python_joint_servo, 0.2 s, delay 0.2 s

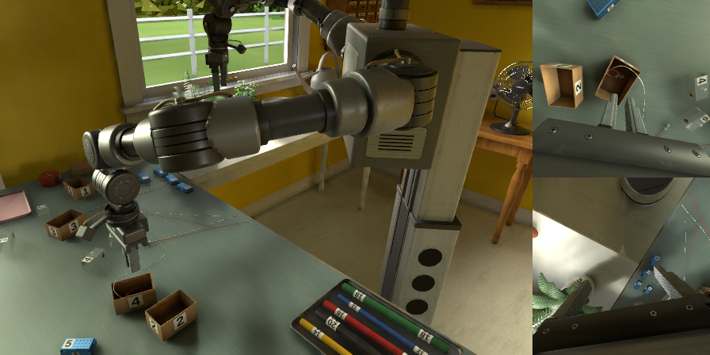R joints 127 41 -128 96 -76 26 139, 535 -374 341, 0 0 -100, 0 100 0, 110. L joints 86 28 -107 68 -71 4 -3, 610 298 95, 0 -1 -100, 72 -69 1, 15. Torso joints 783. Base. Camera 250 924 654, 8 -89 -46, -100 -9 1
right.servo_j([2.223, 0.709, -2.234, 1.677, -1.318, 0.456, 2.434])
right.gripper.move(0.110)
left.servo_j([1.497, 0.489, -1.866, 1.179, -1.235, 0.066, -0.052])
left.gripper.move(0.015)
torso.move(0.783)
base.move(0.000, 0.000, 0.000)

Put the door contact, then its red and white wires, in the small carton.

left.servo_j([1.496, 0.461, -1.852, 1.208, -1.247, 0.050, 0.949])
base.move(0.000, 0.000, 0.001)
